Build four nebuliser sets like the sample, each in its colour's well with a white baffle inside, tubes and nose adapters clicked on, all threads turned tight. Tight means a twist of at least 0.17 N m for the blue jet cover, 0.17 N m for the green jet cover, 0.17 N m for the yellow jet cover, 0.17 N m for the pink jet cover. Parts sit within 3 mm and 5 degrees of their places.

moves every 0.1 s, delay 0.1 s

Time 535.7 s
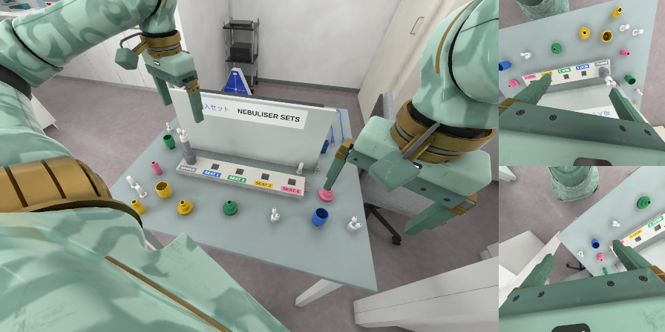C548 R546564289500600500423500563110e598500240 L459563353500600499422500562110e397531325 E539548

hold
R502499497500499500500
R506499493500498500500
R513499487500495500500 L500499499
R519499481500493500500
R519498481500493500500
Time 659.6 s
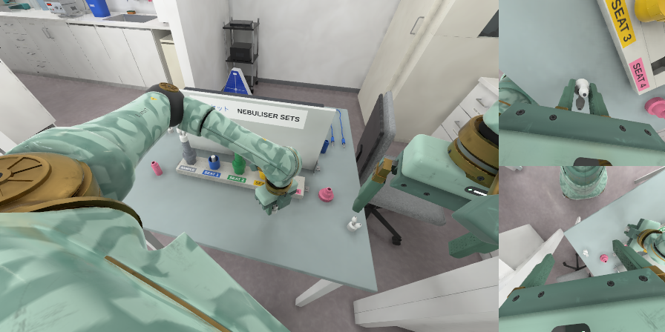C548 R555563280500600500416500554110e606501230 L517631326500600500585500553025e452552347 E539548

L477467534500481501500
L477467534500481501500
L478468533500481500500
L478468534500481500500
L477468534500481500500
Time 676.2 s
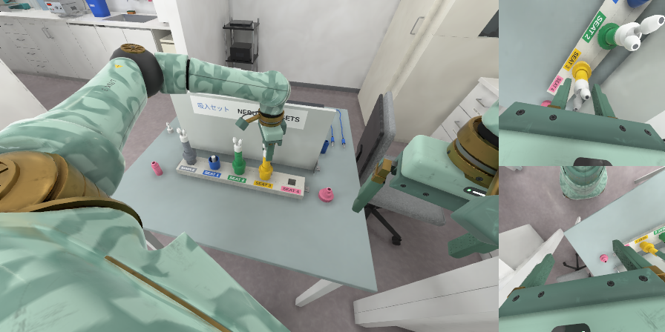C548 R555564280500600500416500554110e606501230 L514608361500600500485500599042e445536348 E539548

hold
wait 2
L500491500
L500480500
L500465499e499479499
L499453499
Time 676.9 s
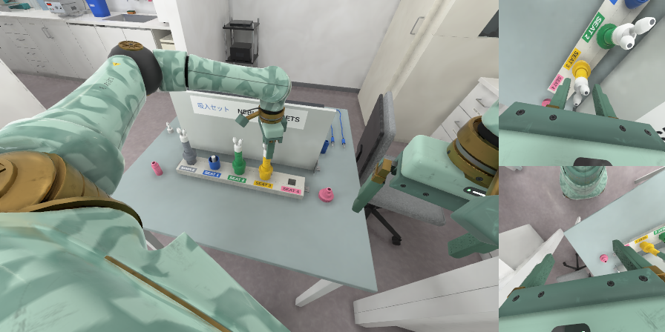C548 R555564280500600500416500554110e606501230 L514604362500600500485500599042e445534348 E539548

L499447500
L497447503
L492452512
L486460523
L479472534
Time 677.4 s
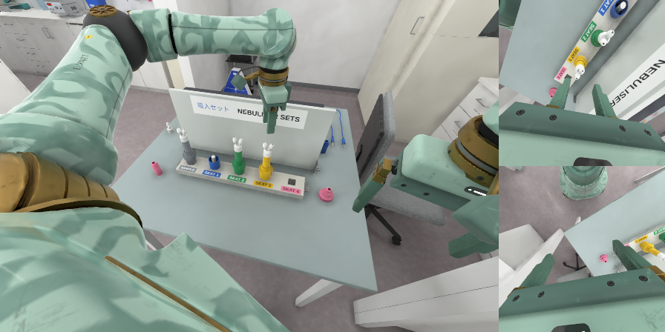C548 R555563280500600500416500554110e606501231 L513579364500600500485500599042e442522346 E539548

L475483541
L472489545
L472490545
L473490545501500500500
L473490544
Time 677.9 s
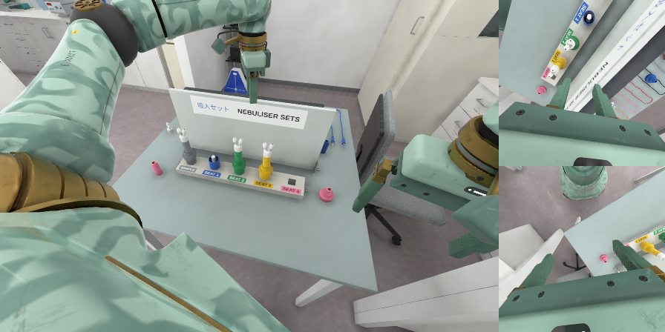C548 R555563280500600500416500554110e606501230 L500569385500600499484501599042e440520346 E539548

L473491544
L475491542
L480493535
L486495525
L492497514
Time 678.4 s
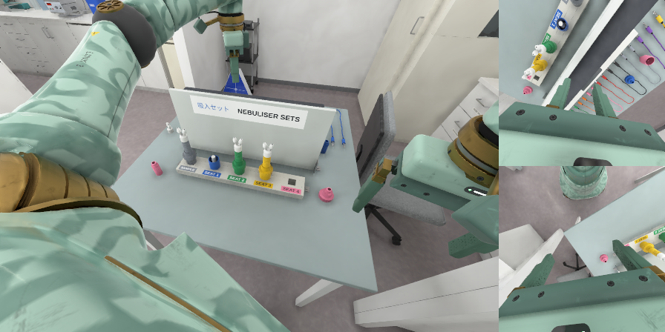C548 R555563280500600500416500554110e606501230 L488564406500600499484501599042e449521347 E539548

hold
L499500501
hold
hold
L500499500
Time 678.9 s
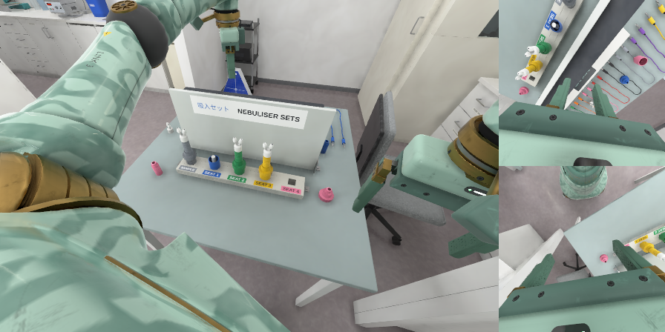C548 R555563280500600500416500554110e606501230 L485563410500600500484500599042e453521347 E539548

hold
hold
hold
L500499491500499500500
L500499480
L499499464500497500500
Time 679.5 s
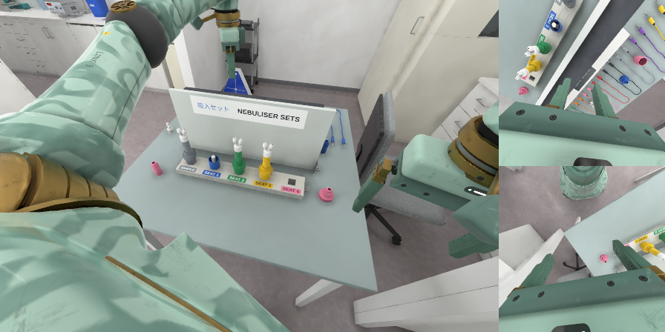C548 R555563280500600500416500554110e606501230 L485563409500600500484500599042e451521347 E539548

L499499452500496499500e451495492
L500500445500495499500
L500500443499495500500
L501500444499496500500
L501500445499496500500
